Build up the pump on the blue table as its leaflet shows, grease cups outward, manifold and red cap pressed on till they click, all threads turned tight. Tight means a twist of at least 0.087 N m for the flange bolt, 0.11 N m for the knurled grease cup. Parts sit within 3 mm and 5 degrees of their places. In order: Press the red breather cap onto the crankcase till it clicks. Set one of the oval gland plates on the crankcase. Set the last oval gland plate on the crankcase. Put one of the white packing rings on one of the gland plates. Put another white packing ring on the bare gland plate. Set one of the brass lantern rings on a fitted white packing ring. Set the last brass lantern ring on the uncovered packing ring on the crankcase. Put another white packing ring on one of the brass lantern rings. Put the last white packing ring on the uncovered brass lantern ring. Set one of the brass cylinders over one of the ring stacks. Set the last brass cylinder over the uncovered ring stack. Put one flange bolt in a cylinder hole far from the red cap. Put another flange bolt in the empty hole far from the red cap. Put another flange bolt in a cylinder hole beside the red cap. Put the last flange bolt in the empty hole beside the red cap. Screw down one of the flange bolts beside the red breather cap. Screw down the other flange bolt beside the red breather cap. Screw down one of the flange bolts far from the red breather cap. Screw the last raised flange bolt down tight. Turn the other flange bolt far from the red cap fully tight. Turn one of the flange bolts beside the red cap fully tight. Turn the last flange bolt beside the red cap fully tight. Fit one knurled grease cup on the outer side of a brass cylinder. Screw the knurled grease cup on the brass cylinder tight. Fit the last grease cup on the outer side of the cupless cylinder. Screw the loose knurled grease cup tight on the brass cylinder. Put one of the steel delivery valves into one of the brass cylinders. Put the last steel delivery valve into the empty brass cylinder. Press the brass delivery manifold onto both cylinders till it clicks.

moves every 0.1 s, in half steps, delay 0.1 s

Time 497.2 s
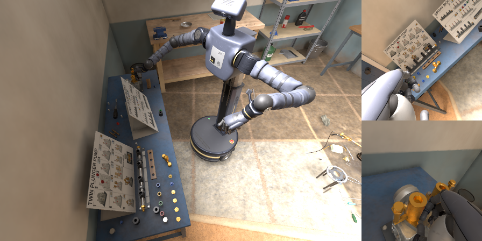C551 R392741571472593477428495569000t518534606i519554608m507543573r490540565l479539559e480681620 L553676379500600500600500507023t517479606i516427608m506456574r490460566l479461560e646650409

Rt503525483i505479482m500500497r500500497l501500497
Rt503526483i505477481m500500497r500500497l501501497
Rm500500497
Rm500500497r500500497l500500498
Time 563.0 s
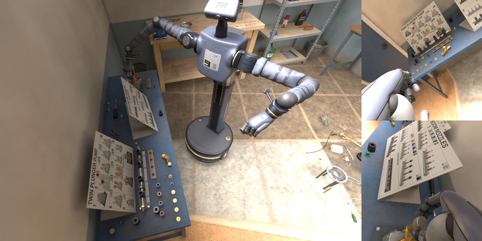C551 R388723560500600499481499402018t514531624i524562625m507564625r490542556l478542551e452637611 L578676375500600500595500532023t517479606i516427608m506456574r490460566l479461560e660650428

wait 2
Rt502509498i499496499m499494498
Rt500501500i500500501m500499500
Rt500498500i500501500m500501500
Rt500497500i500503500m501503500
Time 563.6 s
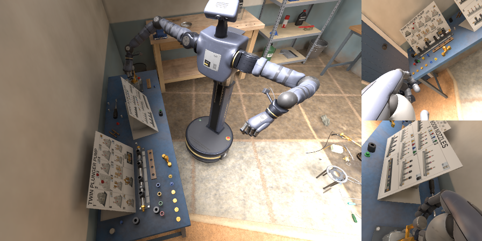C551 R388723560500600500481500402020t514529624i524564626m507566626r490542556l478542551e452637611 L578676375500600500595500532023t517479606i516427608m506456574r490460566l479461560e660650428

Rt500496499i500504499m500503499
Rt500497500m500503500
Rt500498500m500503500
Ri500502500m500501500
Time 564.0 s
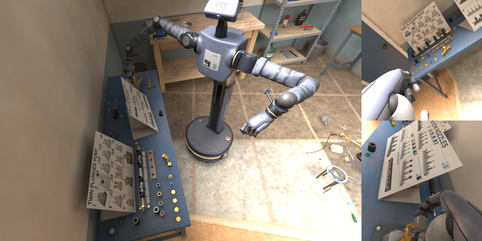C551 R388724560500600500481500402028t514526624i524568625m507570625r490542556l478542551e452637611 L578676375500600500595500532023t517479606i516427608m506456574r490460566l479461560e660650428

Rt501499500r500498503l500499501
Rr500498506l501498505
Ri500501500l500498504
Rt500499500l501498504
Rr500500502l501498503
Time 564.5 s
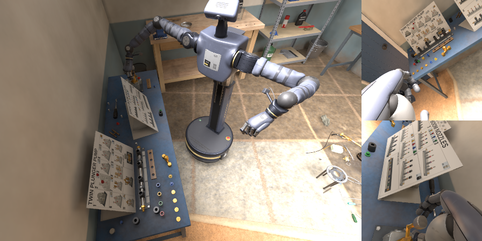C551 R388723560500600500481500402030t515525624i524569625m507570625r490540561l478540555e452637611 L578676375500600500595500532023t517479606i516427608m506456574r490460566l479461560e660650428

Rt500499501r500500502
Rr500500502l500500502
Rr500500502
Rr500500502
R500498500500488500500r500500502l500501501
R500498500500466500500
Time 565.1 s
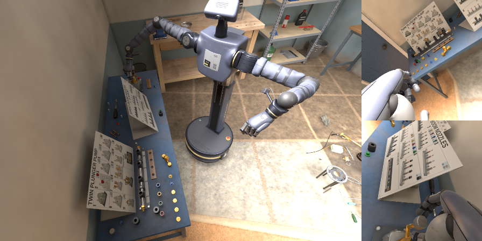C551 R388723560500600500482500402031t515524625i524570625m507570625r490540565l479538558e452638611 L578676375500600500595500532023t517479606i516427608m506456574r490460566l479461560e660650428

R498500498500442500500
R498502500500424500500
R498502500500414500500
R498502500500410500500
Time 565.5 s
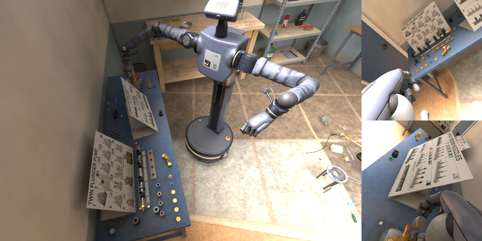C551 R388723560500600499527499404031t515524625i524570625m507570625r490540566l479539559e447655605 L578676375500600500595500532023t517479606i516427608m506456574r490460566l479461560e660650428

R500500500502408500500
R502500498502408500500
R502498498502424500500
R500498498502448500500
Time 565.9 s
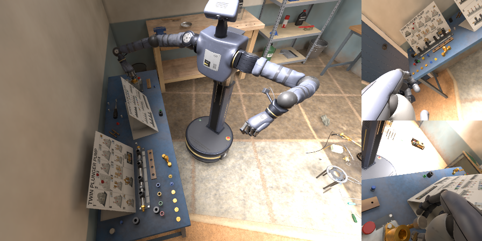C551 R388724560500600499580499440031t515524625i524570625m507570625r490540566l479539559e439667588 L578676375500600500595500532023t517479606i516427608m506456574r490460566l479461560e660650428

R500498500502472500500
hold
hold
hold
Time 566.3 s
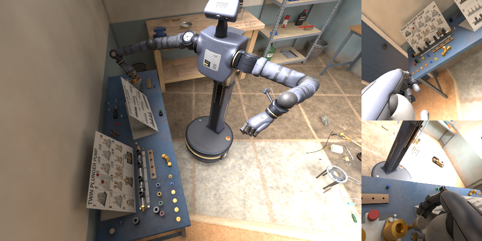C551 R388723560500600499590499455031t515524625i524570625m507570625r490540566l479539559e438667585 L578676375500600500595500532023t517479606i516427608m506456574r490460566l479461560e660650428

hold
Rt500509500i500493500m500492500
Rt500511500i500489500m500488500
Rt500503499i500499500m500499500
Rt501509497i499499499m499499498r500500499l500500499
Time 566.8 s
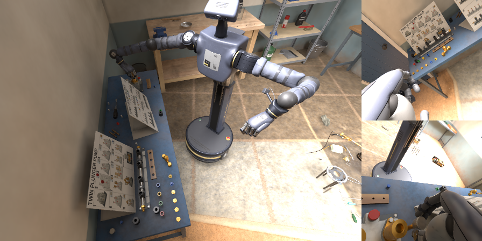C551 R388723560500600500589499455020t515528625i524563625m507564626r490540566l479539559e438667585 L578676375500600500595500532023t517479606i516427608m506456574r490460566l479461560e660650428

Rt502517494i499497498m499495496r500500497l501500497
Rt502521493i499492498m499491496
Ri499493498r500500497
Rt502519494i499492498m500490497r500500497l501501498
R502498500500510500500m500491497l500500498
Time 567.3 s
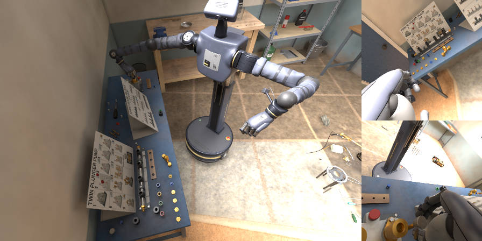C551 R388723560500600500589499455018t515531624i524563625m506565624r490540563l479539556e438667585 L578676375500600500595500532023t517479606i516427608m506456574r490460566l479461560e660650428

R502498500500530500500t502520494i499493498r500500497l500500498
R502500500500554502500r500500497l500500498e522486555
R502500502500574500500t501517495i499495499m500493498l500501498
R502500502500582500500t501519494i499494498m500492497r500501497l500501498
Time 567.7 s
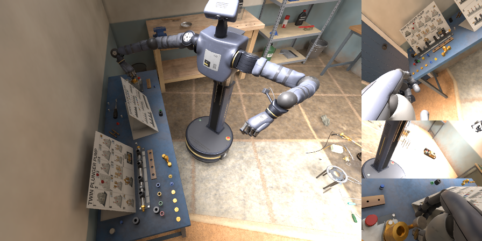C551 R388723560500600500573500432018t515531624i524562625m506564625r490540559l479540553e442664595 L578676375500600500595500532023t517479606i516427608m506456574r490460566l479461560e660650428

R500500500500586500500t502520493m500491496
R500500500498586500500l500501499
R500500500498586500500r499501499l500501499
R500500500500578500500e526394529
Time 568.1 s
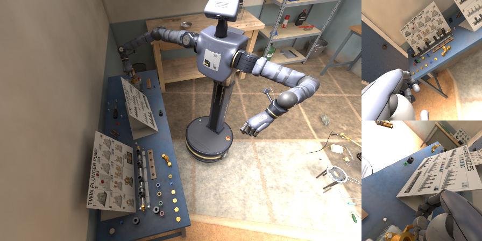C551 R388724560501600500520500402018t514531624i524563625m507565625r490541557l478541552e449647608 L578676375500600500595500532023t517479606i516427608m506456574r490460566l479461560e660650428

R500500500500562502500
R500498502498540502500t504519494i498493498r500502499
hold
R498500500500504500500
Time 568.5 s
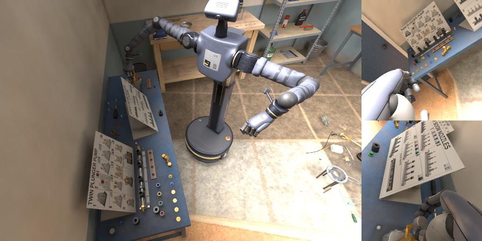C551 R388723560500600500482500402018t514531624i524563625m507566625r490542556l478541551e452636611 L578676375500600500595500532023t517479606i516427608m506456574r490460566l479461560e660650428

hold
Rt503516495i499494498m499491497
Rt502512496i499495498m499493498
Rt501506498i500498499m500496499
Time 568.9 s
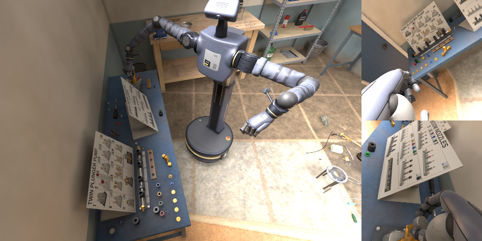C551 R388724560500600500481500402018t515531624i523563625m506565625r490543556l478541551e452636611 L578676375500600500595500532023t517479606i516427608m506456574r490460566l479461560e660650428

Rt499500500i500499500m501500500
Rt500499500i500501500m501501500
Rt500498500i500503500m500503500
Rt500497500i500504500m500504500
Rt500497500
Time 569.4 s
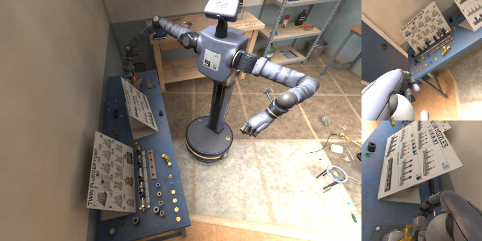C551 R388723560500600500481500402024t515528624i524567625m507569625r490543556l478541551e452636611 L578676375500600500595500532023t517479606i516427608m506456574r490460566l479461560e660650428

Rt500496500m500501500r500499502l500499501
Ri500501500r500498504l500499503
Ri500501500r500497505
Rm499500500r500499506l501499505
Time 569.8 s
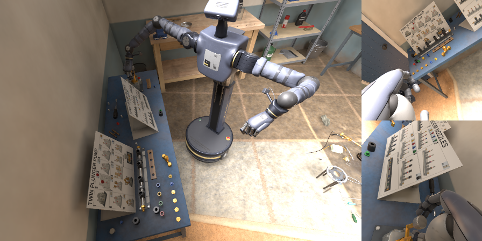C551 R388723560500600500481500402029t515525624i524569625m507570625r490541559l478540553e452636611 L578676375500600500595500532023t517479606i516427608m506456574r490460566l479461560e660650428

hold
Rt500499500r500500504l500500503
Ri500501500l500500502
Rr500500502l500500502
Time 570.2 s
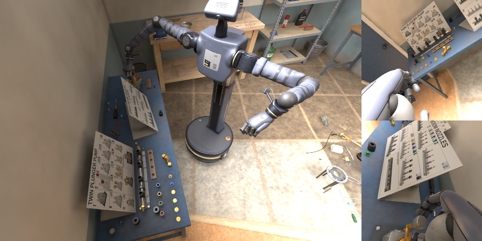C551 R388724560500600500481500402031t515524624i524570625m506570625r490540565l478540558e452636611 L578676375500600500595500532023t517479606i516427608m506456574r490460566l479461560e660650428

Rr500500501
hold
Rl501499501
R500500500500488500500
R500498500500466500500
R500500498500442500500
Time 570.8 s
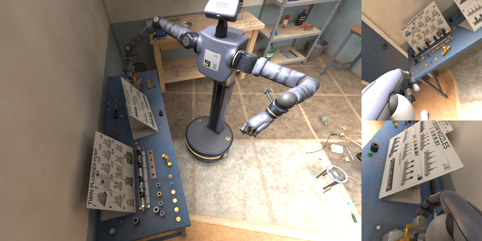C551 R388723560500600500492500400031t515524624i524570625m506570625r490540566l479539560e451639610 L578676375500600500595500532023t517479606i516427608m506456574r490460566l479461560e660650428

R498502500500424500500
R498502502500414500500
R498502502500410500500
R500500500502408500500
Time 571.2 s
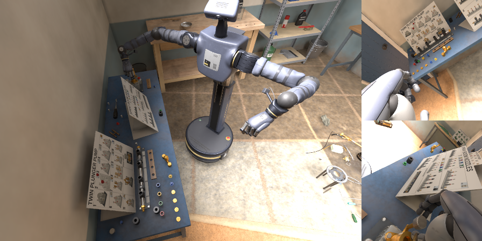C551 R388724561499600499550499413031t515524624i524570625m506570625r490540566l479539560e445661602 L578676375500600500595500532023t517479606i516427608m506456574r490460566l479461560e660650428

R501500496502408500500
R501498496502424500500
R502498498502448500500
R500498500502472500500
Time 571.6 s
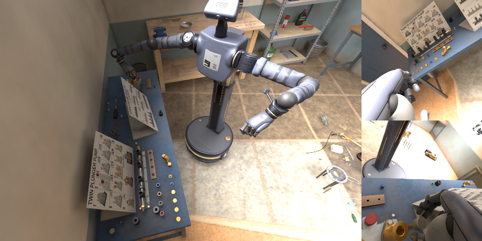C551 R388723560500600499587499451031t515524624i524570625m506570625r490540566l479539560e439668586 L578676374500600500595500532023t517479606i516427608m506456574r490460566l479461560e660650428

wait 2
R500500500
hold
Rt500507500i500493500m500492500
Rt500511500i500490500m500489500
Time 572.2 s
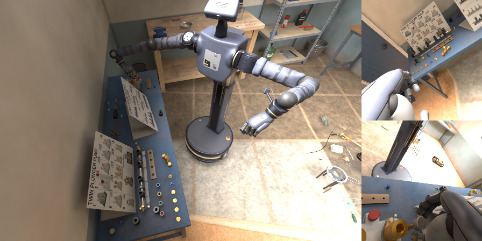C551 R388723560500600500589499455031t515524624i524570625m506570625r490540566l479539560e438668585 L578676375500600500595500532023t517479606i516427608m506456574r490460566l479461560e660650428

Ri500490500m500490500
Rt501504499i499501500m500499499l500500499
Rt502512496i499499499m500496497r500500497l500500498
Rt503520493i498495497m500492495l501500497
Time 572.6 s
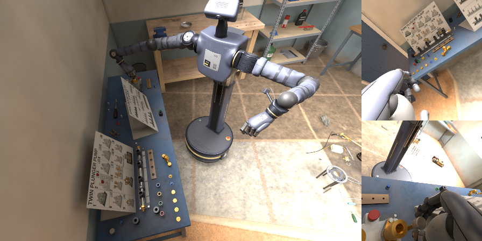C551 R388723560500600500589500455020t515529625i524563625m506564626r490540566l479539559e438668585 L578676375500600500595500532023t517479606i516427608m506456574r490460566l479461560e660650428

Rt502519493r500500497
Rt502520493i499491497m499488495r500500497l501501497
R502498500500510500500r500500497
R502498500500528500500i499491498m499489496r500500497l500500498
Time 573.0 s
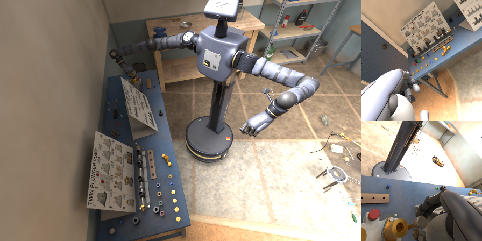C551 R388724560500600500589500455018t515531624i523563624m506564625r490540562l479539556e438668585 L578676375500600500595500532023t517479606i516427608m506456574r490460566l479461560e660650428

R502500502500550500500t501517495i499493499m500491497r500500497l500500498e518486549
R502500502500566500500t501514496i499495499m500493497l500500498
R502500502500576500500t501515496m500492497r500501497l500501498
R500500502500580500500t502517495i499494498m500491497
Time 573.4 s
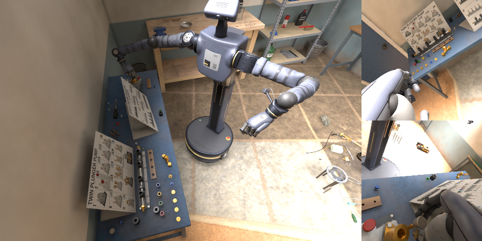C551 R388724560500600500565500424018t514530624i523562625m506564625r490540559l479540553e444663598 L578676375500600500595500532023t517479606i516427608m506456574r490460566l479461560e660650428

R500500502500580500500t502520494i499493498m500490496l500501499
R500500500500580500500t503520493i499492497m500489495r499501499l500501499
R500500500500572500500
R500500502498556502500r500501499l500501499
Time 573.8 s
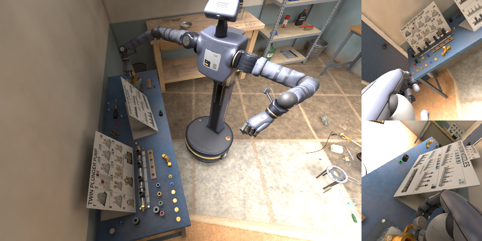C551 R388723560501600500513500401018t514531624i524562625m506564625r490541557l478541552e450645609 L578676375500600500595500532023t517479606i516427608m506456574r490460566l479461560e660650428

R500500502498536502500
R500500502500518500500
Rt502516495i499494498m499490496r499501499
Rt502513496i499495499m499492497
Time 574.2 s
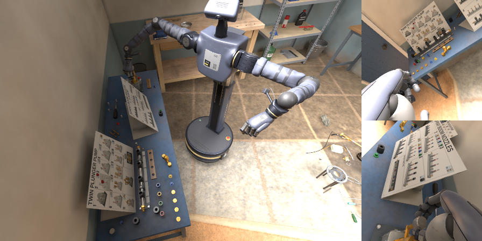C551 R388724560501600500490500400018t514531624i524563625m506564625r490542556l478542551e451638609 L578676375500600500595500532023t517479606i516427608m506456574r490460566l479461560e660650428

hold
Rt501507498i499497499m500496498
Rt499500500i500499500m501500500r501500500
Rt500499500i500501500m501501500
Rt500497500i500502500m500502500
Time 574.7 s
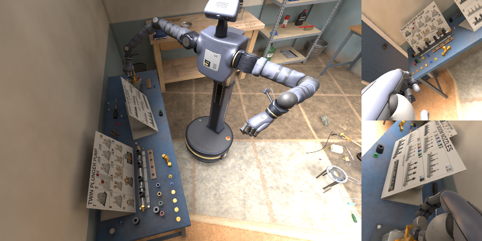C551 R388723560500600500491500400021t514529624i524564625m506566625r490542556l478542551e451637609 L578676375500600500595500532023t517479606i516427608m506456574r490460566l479461560e660650428

Rt500497500i500504500m500503500
Rt500497500m500503500
hold
Rt500498500r500498503l500499503
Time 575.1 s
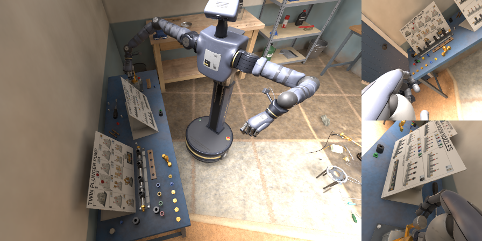C551 R388724560500600500491500400027t514526624i524568625m506569625r491543556l478542551e451637609 L578676375500600500595500532023t517479606i516427608m506456574r490460566l479461560e660650428

Rt500498500i500501500m500501500r500498506
Rr499499504l501498506
Rt501499500i500501500r499501505l500499504
Ri500501500r500500505l500500503
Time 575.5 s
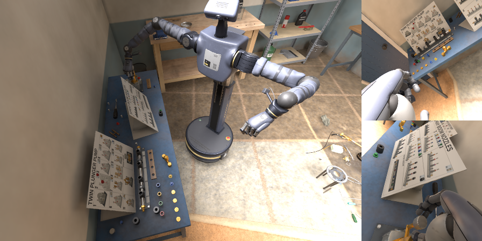C551 R388724560500600500491500400030t514525624i524569625m506570625r490541561l478540556e451637609 L578676375500600500595500532023t517479606i516427608m506456574r490460566l479461560e660650428

Rl500500502
Rr500499503
hold
Rl500500501
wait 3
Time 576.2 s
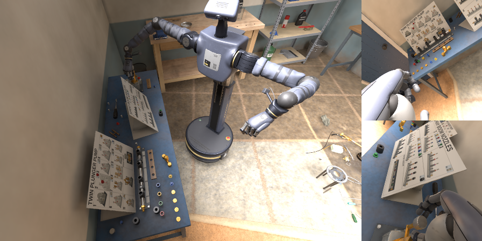C551 R388724560500600500491500400030t515524624i524570625m506570625r490540566l478540559e451637609 L578676375500600500595500532023t517479606i516427608m506456574r490460566l479461560e660650428

R500500500500488500500l501499501
R500500500500466500500
R498500500500444502500
R498500500500426500500
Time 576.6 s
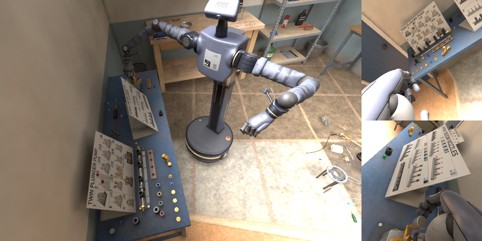C551 R388723560500600500513500401030t515524624i524570625m506570625r490540566l479539560e449646608 L578676375500600500595500532023t517479606i516427608m506456574r490460566l479461560e660650428

R498502502500416500500e468616445
R500502500502414500500
R499498496502416500500
R502500498502420500500
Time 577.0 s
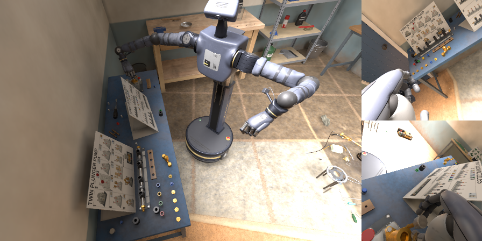C551 R388724561500600499568500427030t515524624i524570625m506570625r490540566l479539560e443666595 L578676375500600500595500532023t517479606i516427608m506456574r490460566l479461560e660650428

R502498498502434500500
R500498498502456500500
R500498500502476500500
hold
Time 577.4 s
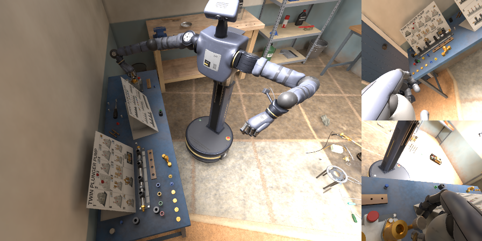C551 R388723560500600500589500454030t515524624i524570625m506570625r490540566l479539560e438668585 L578676375500600500595500532023t517479606i516427608m506456574r490460566l479461560e660650428

hold
R500500500
hold
Rt500507500i500492500m500491500
Rt500502500i500498500m500499500
Rt500508498i499496499m500496498r500500499l500500499
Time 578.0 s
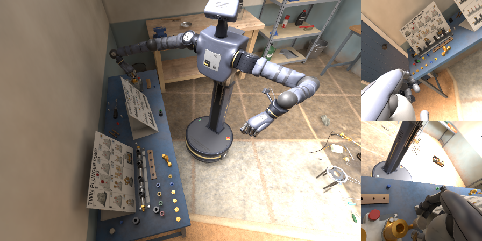C551 R388723560500600500589500455024t515527624i524566625m506566626r490540566l479539560e438668585 L578676375500600500595500532023t517479606i516427608m506456574r490460566l479461560e660650428

R500500500t500498500i500495500m500499499r500501500l500501500
Ri500496500m500501500r500501500l500501500
Ri500499501l500500501
Rt500506499i499499499m500498499r500500499l500500499
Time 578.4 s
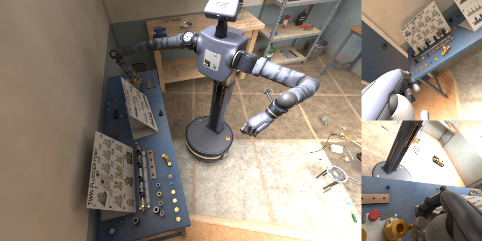C551 R388723560500600500589500455024t515526624i524563626m506567625r490541566l478539560e438668585 L578676375500600500595500532023t517479606i516427608m506456574r490460566l479461560e660650428

Rt501514497i499495498m500494498r500500497l500500497
Rt502520494i499492497m500490497l501500497
Rt501512497i499495498m500495499r500500497l501501497
Rt501512497i499493498m500494498r500500497l501501498
Rm499493498l500500498
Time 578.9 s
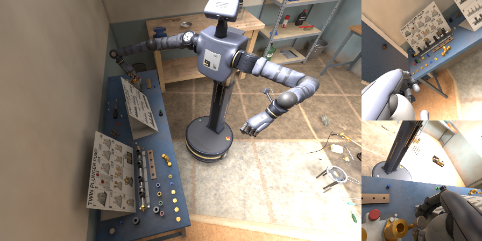C551 R388723560500600500589500455018t515530624i524563625m507565625r490541563l479540556e438668585 L578676375500600500595500532023t517479606i516427608m506456574r490460566l479461560e660650428

R500500500500510500500t501514496r500500497l500500498
R500500500500528500500i499492498l500500498
R500500500500548500500t501515496m500493498r500501497l500501498
R500500502500566500500r500501497l500501498
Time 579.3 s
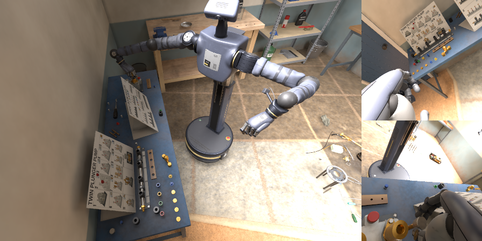C551 R388723560500600500582500443018t515530624i524562625m506564625r490541559l479540554e440668589 L578676375500600500595500532023t517479606i516427608m506456574r490460566l479461560e660650428

R500502502498578500500t502516495m500492497l500501498
R500502502498580500500t502517495i498492497m500491497r500501498e540438584
R500500500500580500500t502519494i498491497m500490496
R500500500500580500500r499501499
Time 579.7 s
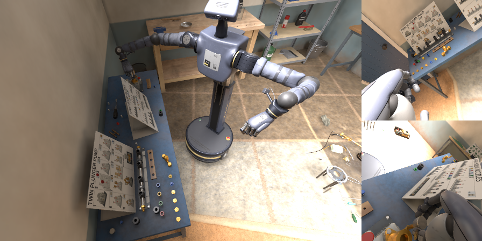C551 R388723560500600500540500409017t515531624i524562625m506564625r490542557l478542551e448656605 L578676375500600500595500532023t517479606i516427608m506456574r490460566l479461560e660650428

R500500500500572500500r499501499
R500500502500556500500
R498502502498536500500
hold
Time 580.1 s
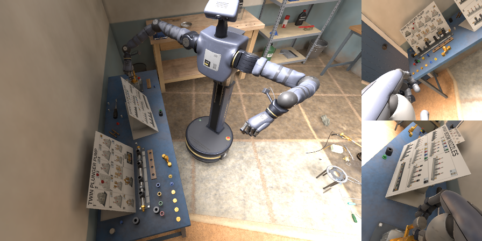C551 R388723560501600500495500400017t515531624i524562625m506564625r490543556l478542551e450638609 L578676375500600500595500532023t517479606i516427608m506456574r490460566l479461560e660650428

R498500502500504502500
hold
hold
hold
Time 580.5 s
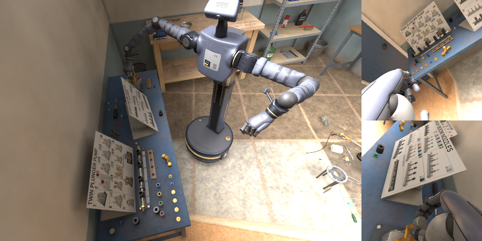C551 R388723560500600500491500400017t515531624i524562625m506564625r490543556l478542551e450637609 L578676375500600500595500532023t517479606i516427608m506456574r490460566l479461560e660650428

Rt501510497i499495498m500495498
Rt499500500i500499500m500499500
Rt500498500i500501500m500501500
Rt500497500i500502500m500502500
Rt500496500i500504500m500504500
R500502502
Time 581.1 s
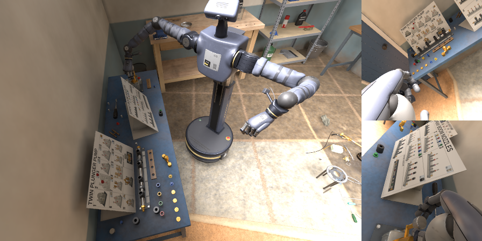C551 R388723560500600500491500400024t515527624i524566625m507567625r490543556l478542551e451637609 L578676375500600500595500532023t517479606i516427608m506456574r490460566l479461560e660650428

Ri500503500
Ri500501500
Rt500499500i500502500r500499502l500499502
Rr500498506l500499503
Rt500499500r500500505l501497504
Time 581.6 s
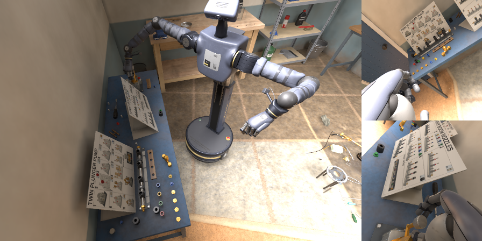C551 R388724560500600500491500400029t515525624i524569625m507569625r490541558l478541553e451637609 L578676375500600500595500532023t517479606i516427608m506456574r490460566l479461560e660650428

Rr500499503l501499505
Rt500499500r500500502
Ri499500500r500500502l500500503
Rr500500502
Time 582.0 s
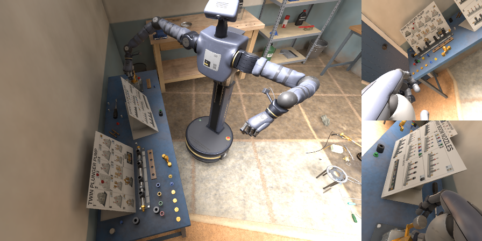C551 R388724560500600500491500400030t515524624i524569625m507569625r490541563l478539558e451637609 L578676375500600500595500532023t517479606i516427608m506456574r490460566l479461560e660650428

Rr500500502l500500502
Rr500500502
R500500498500488500500r500500502l501500501
R500498498500466500500
R498500498500444500500r500499501
